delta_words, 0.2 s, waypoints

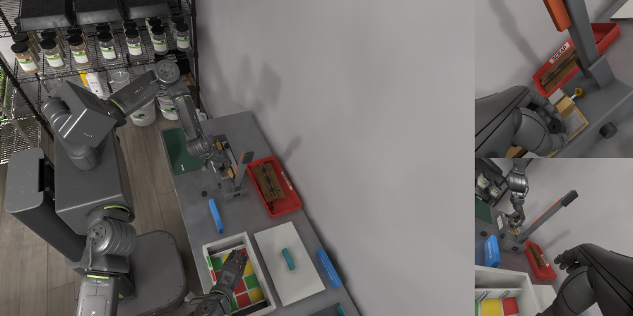R 41 937 266, 17 89 42, 34 -45 83, 81, tips 13 -11 103, 18 89 104, 3 89 105, -11 90 102, -24 88 86. L 3 1044 710, -1 100 0, -95 -1 -32, 16, tips 13 -26 104, 20 -54 105, 4 -56 104, -8 -34 49, -18 -34 44. Base. Camera 1978, 5 80 59, 100 -7 0

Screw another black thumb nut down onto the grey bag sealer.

R away 1 tipaway 0t500500500i500500500m500500500r500500500l500500500 L left 2 down 1 away 2 cw 38 close 15t501479492i498511496m500507497r500500500l500500500 B500500500
